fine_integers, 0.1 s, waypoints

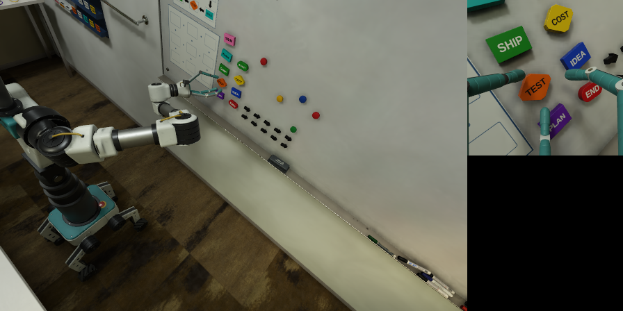R 761 -272 1076, 86 -51 2, -26 -47 -84, 64, tips 0 -38 199, 33 19 200, -33 19 199. Base. Camera -44 -821 1819, 56 24 -79, 60 -78 19
76133,-27238,107640,-14270,13908,-19798,6369,0,-3820,19942,3307,1910,19976,-3324,1911,19916,0,0,0

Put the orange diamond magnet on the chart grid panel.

78575,-28277,107687,-14263,13842,-19876,6418,0,-3841,19944,3338,1921,19980,-3354,1921,19921,-47,22,-1
